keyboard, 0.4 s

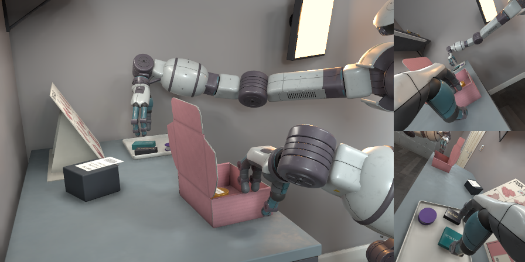R -214 343 1581, 0 100 -2, -14 -3 -99, 70, tips 22 12 154, 30 103 155, 6 103 154. L 116 354 879, -17 89 42, 31 45 -83, 50, tips 22 -23 153, 30 -93 155, 6 -93 154. Base. Camera 1283, -1 22 97, 100 5 0

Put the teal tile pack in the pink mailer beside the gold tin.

R> a6 f7 w10 q2 L> x15
